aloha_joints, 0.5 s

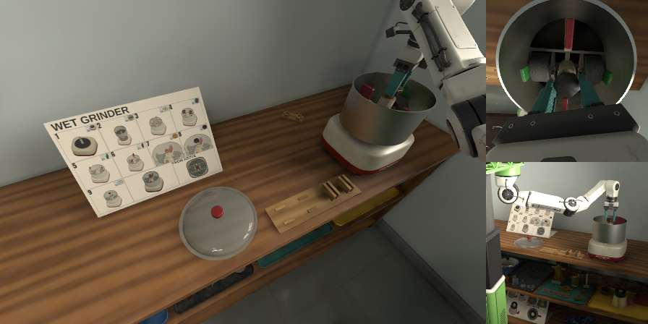R joints 74 72 -45 57 47 -113 146, 667 -588 1072, 0 0 -100, 1 -100 0, 45. Torso joints 483. Base. Camera 503 146 1401, 51 -41 -75, -63 -78 0
[1.291, 1.249, -0.793, 1.002, 0.824, -1.970, 2.553, 0.48, 0.483, 0.000, 0.000, 0.000]

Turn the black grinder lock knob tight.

[1.285, 1.249, -0.784, 1.002, 0.816, -1.977, 2.669, 0.64, 0.482, 0.000, 0.000, 0.000]
